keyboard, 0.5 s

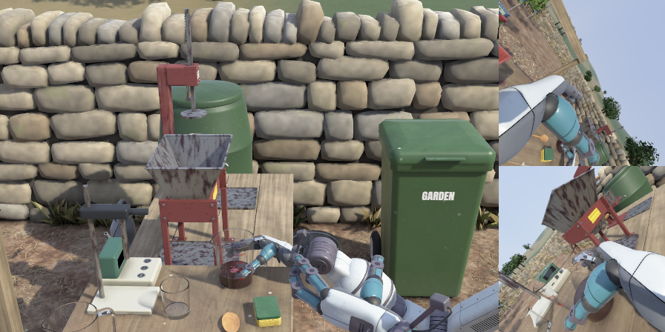R -63 947 1504, -92 25 -30, -31 0 95, 119, tips 21 -14 152, 30 125 155, 6 127 154. L 143 583 905, -4 -13 99, 100 1 4, 119, tips 21 13 152, 30 -130 154, 6 -130 154. Camera 1012, -1 39 92, 100 3 0

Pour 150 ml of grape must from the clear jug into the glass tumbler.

R> x8 index 0 -8 0 middle 0 -8 0
